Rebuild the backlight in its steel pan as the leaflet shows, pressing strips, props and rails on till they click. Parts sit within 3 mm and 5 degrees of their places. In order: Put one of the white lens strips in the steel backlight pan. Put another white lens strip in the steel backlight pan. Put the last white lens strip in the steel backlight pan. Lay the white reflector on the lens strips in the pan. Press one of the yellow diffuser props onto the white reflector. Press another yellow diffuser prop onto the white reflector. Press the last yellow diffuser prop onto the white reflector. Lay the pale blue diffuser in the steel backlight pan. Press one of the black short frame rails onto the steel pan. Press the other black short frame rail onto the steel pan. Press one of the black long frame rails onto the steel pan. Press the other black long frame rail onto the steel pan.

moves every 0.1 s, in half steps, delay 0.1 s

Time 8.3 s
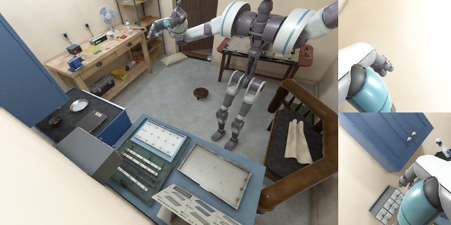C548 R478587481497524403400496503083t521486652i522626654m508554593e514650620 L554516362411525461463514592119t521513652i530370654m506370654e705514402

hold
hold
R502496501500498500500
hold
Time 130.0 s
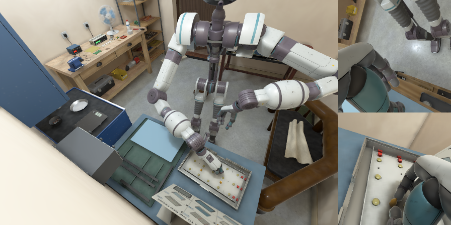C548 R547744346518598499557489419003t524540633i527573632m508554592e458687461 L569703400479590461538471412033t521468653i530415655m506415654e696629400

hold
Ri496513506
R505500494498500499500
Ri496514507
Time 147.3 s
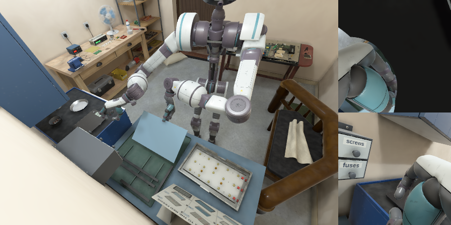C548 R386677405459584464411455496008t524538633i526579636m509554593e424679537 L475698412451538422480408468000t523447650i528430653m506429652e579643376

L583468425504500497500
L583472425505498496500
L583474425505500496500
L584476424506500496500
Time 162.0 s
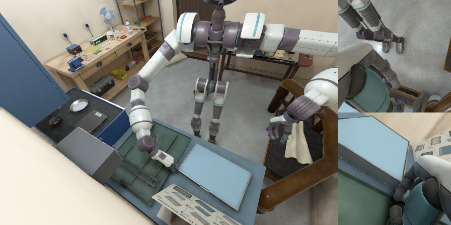C548 R478744350516598489579481442002t524542633i527575635m509554593e426664474 L633694366507589454525454415025t521465653i530419655m506419655e719607426

R488504505510500516500
R485506508512500517500
R481506511510502516500i500499500
R478506511509502513500
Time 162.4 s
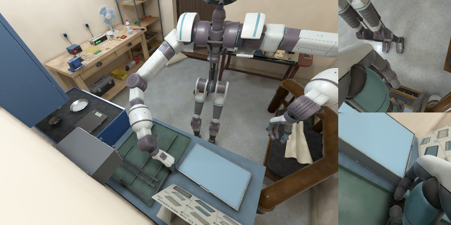C548 R476744352505600495580493441003t524542633i526577635m509554593e424659471 L634695366507589454525454415025t521465653i530419655m506419655e720607426

R476506512507500513500
R477502511505498512500t501497500i500500501e490476493 L498498499
R481486502502498510500i500501501
R486472488495496506500t500498500
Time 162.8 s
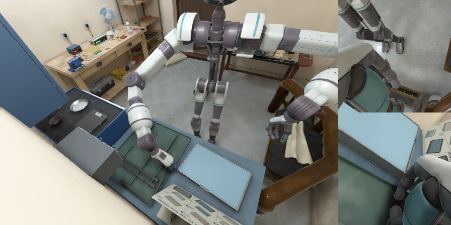C548 R471743354498600499581501441006t524540633i526577635m509554593e422655470 L634694366507589454525454415025t521465653i530419655m506419655e719607426

R484470461482490504500
R477482439472484506500
R474496428466482510500
R475500431466482510500
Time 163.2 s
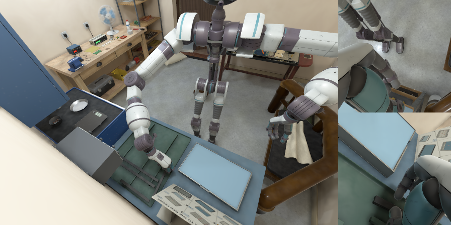C548 R467739343494598482586496449006t524539633i526577636m509554593e424656468 L633694366507589454525454415025t521465653i530419655m506419655e719607426

R482500455477488506500
hold
hold
R499498502
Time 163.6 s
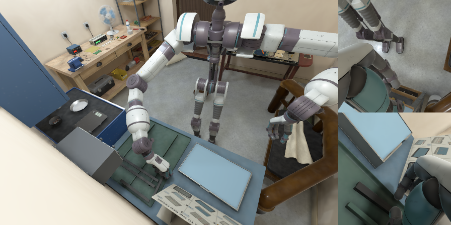C548 R465739336493596472589493454006t524539633i526577636m509554593e426658467 L633694365507589454525454415025t521465653i530419655m506419655e719607426

hold
R496504491e502496492
R491508478498502499500e512500481
R487514469
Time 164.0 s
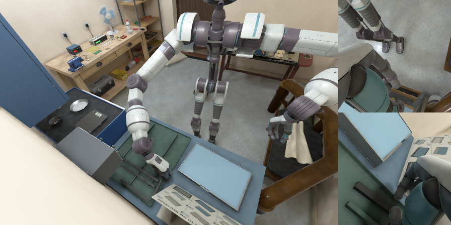C548 R464740335493596472588493454006t524539633i526577636m509554593e427658465 L633694366507589454525454415025t521465653i530419655m506419655e720607426

R488518471
R492522480
R497522492
R499516497499502502500
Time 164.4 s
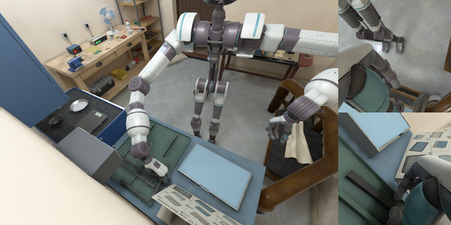C548 R462744330494596471588492454006t524539633i526577636m509554593e431660462 L633694365507589454525454415025t521465653i530419655m506419655e719607426

hold
hold
Rt500499500
Rt500504500i500496500
Rt500505500i500495500
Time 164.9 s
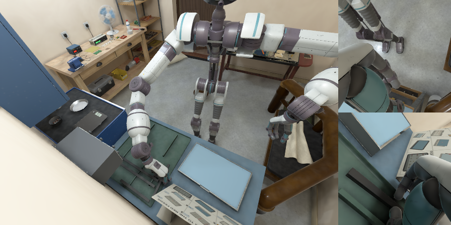C548 R462744330493595471588492453006t524539633i526577635m509554593e432661462 L633694366507589454525454415025t521465653i530419655m506419655e719607426

Ri500495500
Rt501504500i501495500
Rt501499500i500499500
Rt501503498i501496498m500500498
Rt501507496i501493495m500499496
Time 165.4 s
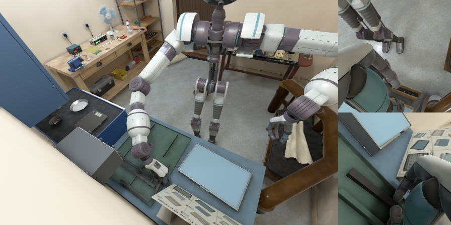C548 R462744330492595471588493453001t524542633i527572636m509554592e432661462 L634694366507589454525454415025t521465653i530419655m506419655e719607426

Rt502509496i502491495
R500498500m500500496
R500490500t502510495i502490495m500500496
R500480500t501509496i501492496m500500496
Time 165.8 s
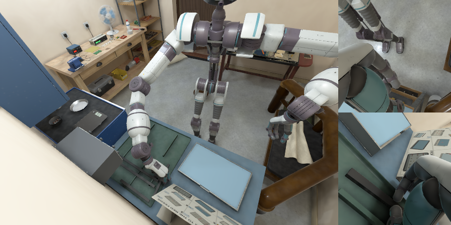C548 R462744330492596471588493453000t524542633i528572635m509554587e431660462 L633694365507589454525454415025t521465653i530419655m506419655e719607426

R500466500t501506498i501495498m500500496
R500460500t501505498i501496498m500500496
R499460502m500500496
R502470501m500500497e487482500
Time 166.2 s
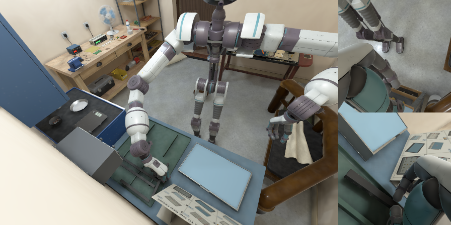C548 R462737330492595471588493453000t524542633i528572636m509554582e429657463 L633694365507589454525454415025t521465653i530419655m506419655e719607426

R500484500m500501498
hold
Rm500502498
hold
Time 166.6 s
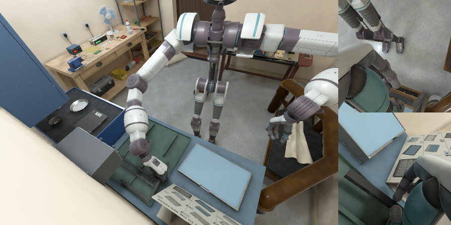C548 R462735330493595471588493453001t524542633i528572636m509555579e427656463 L633694365507589454525454415025t521465653i530419655m506419655e720607426

R504498505501500498500
R526478529497504492500
R547458558496508487500
R564452577493510483500i500495498e447490583
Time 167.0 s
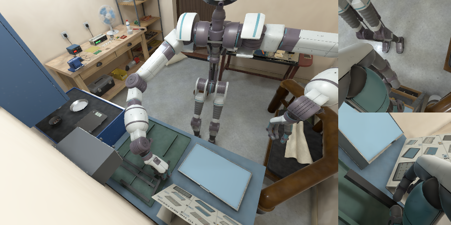C548 R467731335496595470586488450001t524542633i528572636m509556578e423655469 L633695365507589454525454415025t521465653i530419655m506419655e720607426

R575460583491510482500t501506497i501494497e453490579
R581476584492510485500t501507497i501493497
R585488579494510486500t501508496i501492496 L501502498500498500500
R590496575493510487500t501509496
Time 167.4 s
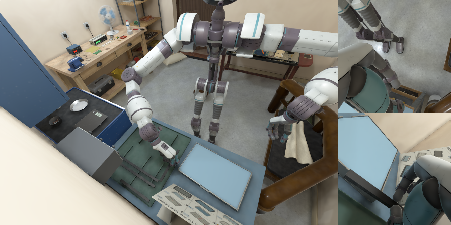C548 R482724351502594465580477445001t524542633i527572636m509556578e415654483 L633694366507589454525454415025t521465653i530419655m506419655e720607426

R593508574495510488500t501510495i501490495
R593518572498510490500
R588526565500510491500
R569542546500508496500
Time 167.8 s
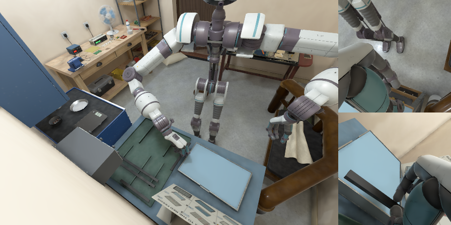C548 R501727365506593463574471440001t523542633i527572636m509556578e416661492 L634694365507589454526454415025t521465653i530419655m506419655e720607426

R541552525499506497500t502509496i502492495 L500500500
R516538508t502508497i502493496
Rt501505498i501495498
R500502500
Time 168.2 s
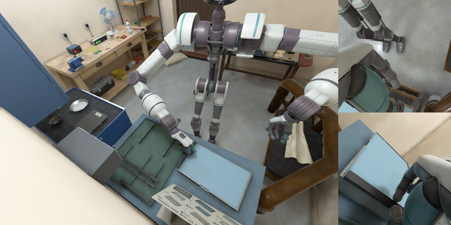C548 R506734368506592462572470438001t524542634i528572636m509556578e420668495 L634694365507589454526454415025t521465653i530419655m506419655e720607426

hold
hold
hold
R500504500506498501500
R500510500513498502500
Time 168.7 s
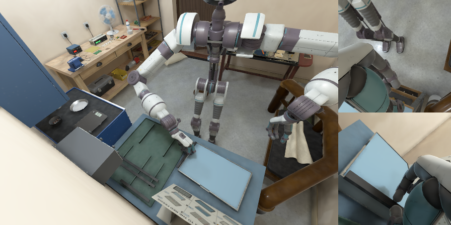C548 R506734368506592462572470438001t524542634i527572636m509556578e420668495 L634694365507589454526454415025t521465653i530419655m506419655e720607426

R501510498511498501500i501495497
R501512498506498501500
R503508499504500502500
R505504496504500506500
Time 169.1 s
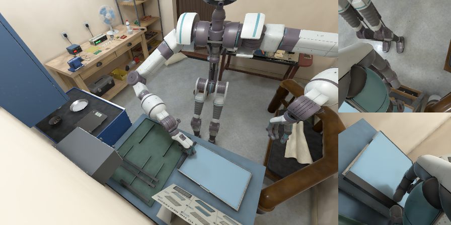C548 R506737368506595468574475437001t524542634i527572636m509556578e420667491 L634694365508589454526454415025t521465653i530419655m506419655e720607426

R507502495508500511500
R507502495512500517500
R507504495518500522500
R505504496519500525500t501505497i501494497
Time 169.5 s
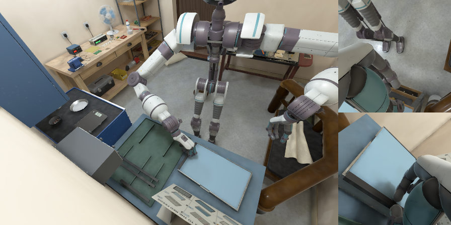C548 R507737368498596474575484436001t524543633i527572635m509556578e422667486 L634694366508589454526454415025t521465653i530419655m506419655e720607426

R504504497513500518500t501507497i501493497
Rt501508496
Rt501510496i501493497
Rt501511495i501492496
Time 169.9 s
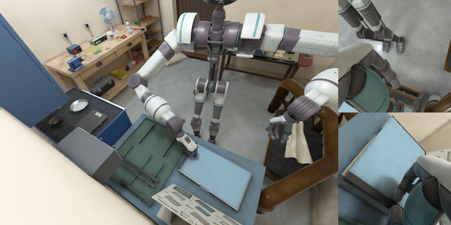C548 R507737368488597481576497435001t524542633i527571635m509556578e424666481 L634695365508589454526454415025t521465653i530419655m506419655e720607426

hold
Rt501505497i501496498
R500500500t500499500i500499500
R500500500499500497500i500501500
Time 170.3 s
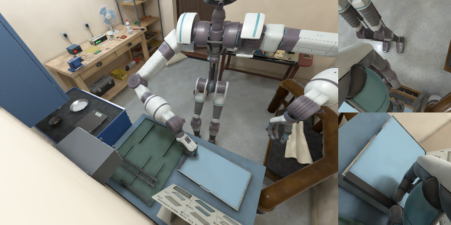C548 R507737368488597481576497435001t524542633i527571635m509556578e424666481 L634694365508589454526454415025t521465653i530419655m506419655e720607426

R496500503496498494500t500499500
Rt500499500i500502500
R496498503497500496500t500497500i499504500m500499503
Rt500498500i499504500
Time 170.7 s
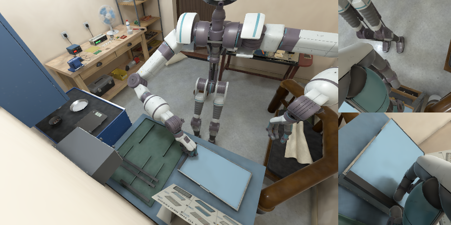C548 R507737368491597479576493436004t524540633i527574635m509556579e423666483 L633694365507589454526454415025t521465653i530419655m506419655e720607426

Rt500499500m500499507
Rt500506500i500496501m500499512
hold
Rt500505500i501495500
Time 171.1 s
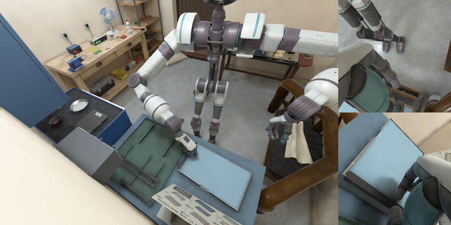C548 R507737368491597479576493435000t524543633i527573636m509554591e423666484 L634694365507589454526454415025t521465653i530419655m506419655e720607426

Rt500499500i500499500
Rt501502498i501496498m500500499
Rt501506496i501492496m500500496
Rt501509495i502490494
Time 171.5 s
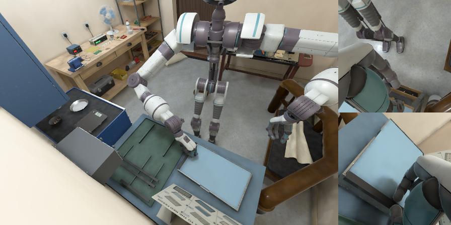C548 R507737368491597479576493435000t524543633i527572636m509554591e423666484 L634694365508589454526454415025t521465653i530419655m506419655e720607426

Rm500500496
Rt501510496i502490495m500500496
Rm500500496
R500506500m500500496
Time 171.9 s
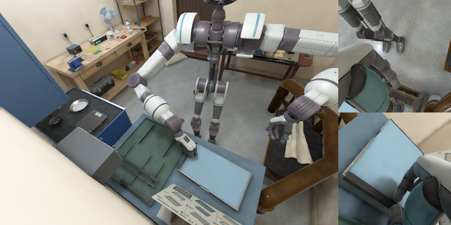C548 R507737368491597479576493435000t524543633i527572636m509554585e423666484 L634694365507589454526454415025t521465653i530419655m506419655e720607426

R500514500
R500522500m500500496
R500528500
R500530500
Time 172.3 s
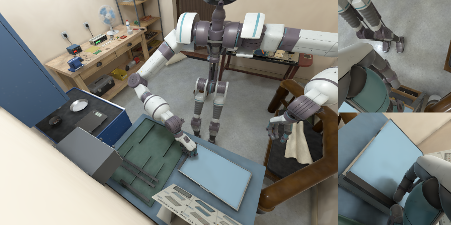C548 R507737368492597479576492435000t524543633i527572635m509554581e423667484 L634694366507589454526454415025t521465653i530419655m506419655e719607426

Rm500501498
R499524502
R499514502
R499506502
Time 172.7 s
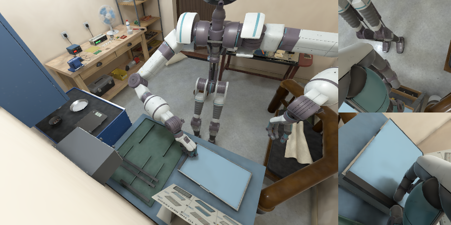C548 R507738368492597479576492435001t524542633i527572634m509555579e423667484 L634695366508589454525454415025t521465653i530419655m506419655e719607426

R499498502
R501496503499498502500
R499496502
hold
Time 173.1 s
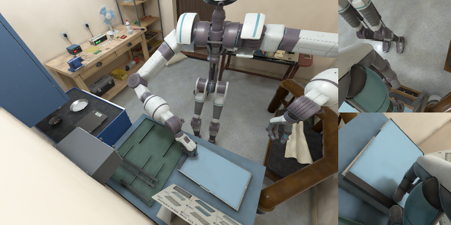C548 R507737368491597479576493435000t524543634i527571635m509555579e423667484 L634694365508589454526454415025t521465653i530419655m506419655e720607426

hold
hold
Rt501508496i501493496
Rt500503499i500497499
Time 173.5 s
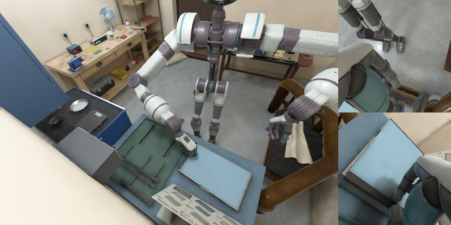C548 R507737368491597479576493436000t524543634i527571635m509555579e423667484 L634694365507589454526454415025t521465653i530419655m506419655e720607426

R499500502t500499500i500501500
hold
Rt500498500i500502500
Rt500497500i500503500m500499503
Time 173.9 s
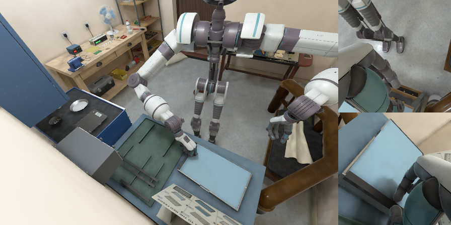C548 R507737368491597479576493436001t524542634i527573635m509555579e423667484 L633694365507589454526454415025t521465653i530419655m506419655e720607426

Rt500496500i499505500m500500507
Rt500497499m500498509
Rm500499509
Rm500500506
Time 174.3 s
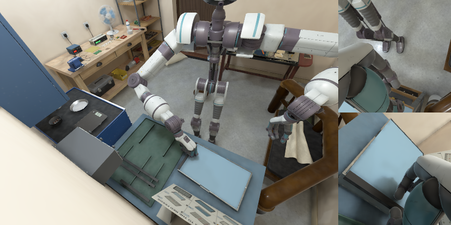C548 R507737368491597479576493436006t524539633i526577635m509553589e423667484 L634694365507589454526454415025t521465653i530419655m506419655e720607426

Rm500501504
hold
hold
R500488500
R496472498498502499500
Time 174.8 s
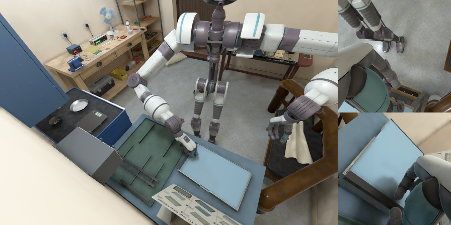C548 R507737368491597479576493436007t524538633i526578636m509554592e423667484 L634694365507589454526454415025t521465653i530419655m506419655e720607426

R479458492490508497500
R461460485482514495500
R440472476476520494500
R431484472472524493500
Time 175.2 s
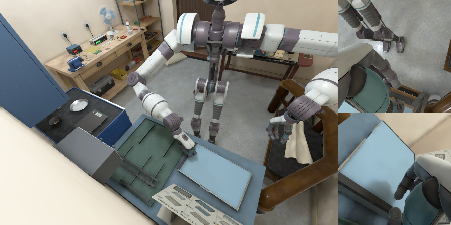C548 R502729365491595472572486432007t524538633i526578636m509554592e420666490 L634694365507589454526454415025t521465653i530419655m506419655e720607426

R427494467472526493500
R426494465473528491500
R424494459474532489500
R424496459476534490500
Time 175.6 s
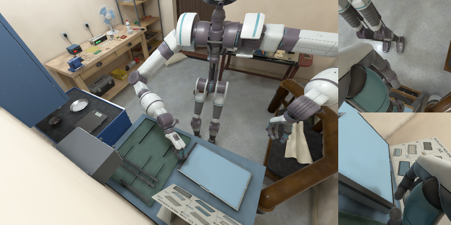C548 R487726358491590457557469424007t524538633i526578636m509554592e422674501 L633694365507589454526454415025t521465653i530419655m506419655e720607426

R423498457480536490500
R422498454482536491500
R423500452487538491500e557564511
R423504452491538491500e564562499
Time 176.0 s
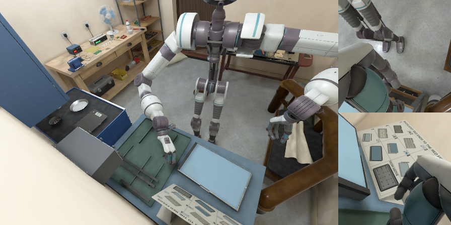C548 R471725349486585449535456417007t524538633i526578636m509554592e431686505 L634694365507589454526454415025t521465653i530419655m506419655e720607426

R424502450493540492500e566560484
R426506451497542492500e570556473
R428508452501542494500e569548461
R429506450505540496500e567536449
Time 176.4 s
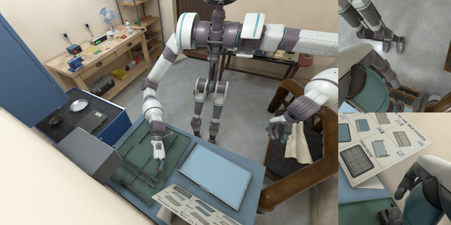C548 R456726340479585452509452412007t524538633i526578636m509554592e443695500 L634694366508589454526454415025t521465653i530419655m506419655e720607426

R432510452509540496500e563528438
R434512453513540497500e559518429
R434512453514540498500e551508421
R437510452515540501500e548496414
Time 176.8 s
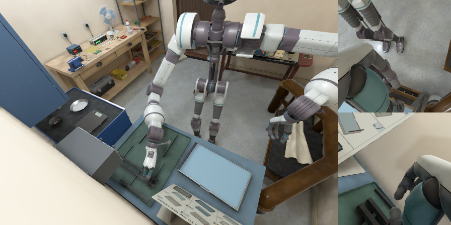C548 R441728331471589464483459411007t524538633i526578636m509554592e453698487 L634694366508589454526454415025t521465653i530419655m506419655e720607426

R440514454517538502500
R442514455519538503500
R441514457521536504500
R447520459521536504500
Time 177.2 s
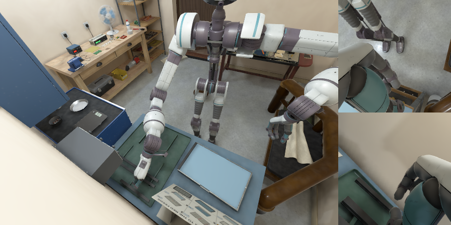C548 R428731324465592483460469413007t524538633i526578636m509554592e461694468 L633694365508589454526454415025t521465653i530419655m506419655e720607426

R453528465518530505500
R464536473516524504500
R480528486
R495510493504506502500
